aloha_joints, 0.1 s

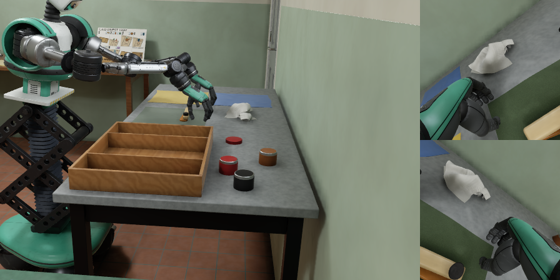R joints 88 29 -87 72 55 -57 52, 683 -113 872, 1 6 -100, 100 1 1, 37, tips 15 20 125, 21 73 125, 4 73 125, -13 73 121, -27 76 109. L joints 65 20 -48 72 32 -71 37, 682 110 869, 0 -7 -100, -100 0 0, 37, tips 15 -21 124, 21 -73 125, 4 -73 125, -12 -73 122, -28 -76 109. Torso joints 227. Base. Camera 841 -1762 1325, -6 95 -32, 100 8 3
[1.130, 0.354, -0.831, 1.249, 0.555, -1.238, 0.641, 0.38, 0.015, -0.021, 0.124, 0.021, -0.073, 0.125, 0.004, -0.073, 0.125, -0.012, -0.073, 0.122, -0.028, -0.076, 0.109, 1.532, 0.515, -1.515, 1.256, 0.963, -0.989, 0.915, 0.39, 0.015, 0.020, 0.125, 0.021, 0.073, 0.125, 0.004, 0.073, 0.125, -0.013, 0.073, 0.121, -0.027, 0.076, 0.109, 0.227, 0.000, 0.000, 0.000]

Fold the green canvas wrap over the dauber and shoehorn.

[1.128, 0.342, -0.842, 1.238, 0.535, -1.238, 0.654, 0.38, 0.015, -0.021, 0.124, 0.021, -0.073, 0.125, 0.004, -0.073, 0.125, -0.012, -0.073, 0.122, -0.028, -0.076, 0.109, 1.541, 0.509, -1.548, 1.248, 0.968, -0.968, 0.931, 0.39, 0.015, 0.021, 0.125, 0.021, 0.072, 0.125, 0.004, 0.073, 0.125, -0.013, 0.074, 0.121, -0.027, 0.076, 0.109, 0.226, 0.000, 0.000, 0.000]
